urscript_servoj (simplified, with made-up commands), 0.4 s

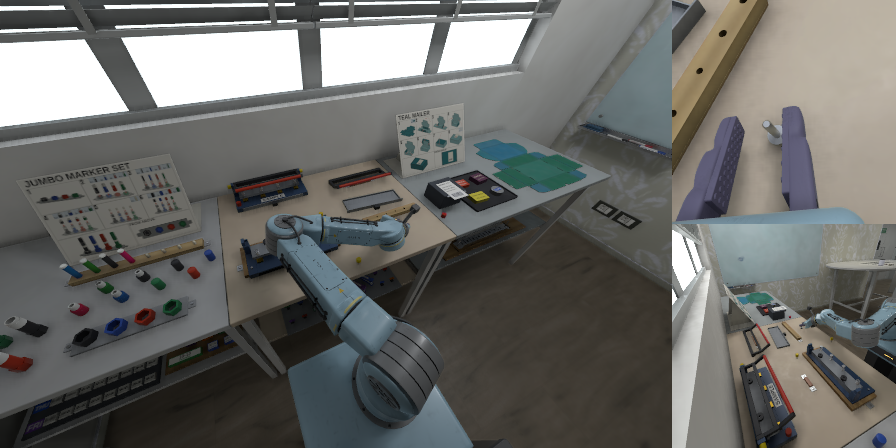R joints -22 88 -77 132 -6 -58 -64, 460 -337 41, 44 -76 -48, -87 -50 0, 29. Torso joints 530. Head -23 46. Camera 14 153 669, 64 -28 -72, -40 -92 0
servoj([-0.3923, 1.5315, -1.3486, 2.3063, -0.1084, -1.0172, -1.1198])
rq_move(151)
set_torso([0.530])
set_head([-0.4089, 0.8001])

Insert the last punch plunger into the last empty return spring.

servoj([-0.3925, 1.5759, -1.3125, 2.2935, -0.0558, -1.0151, -1.1167])
set_head([-0.4076, 0.8004])
